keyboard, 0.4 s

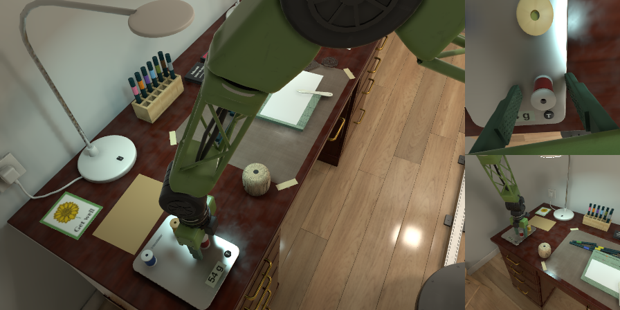R -133 786 367, 0 100 0, 34 0 94, 64. Base. Camera 817, -6 77 63, 100 8 0

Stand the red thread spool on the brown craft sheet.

> x40
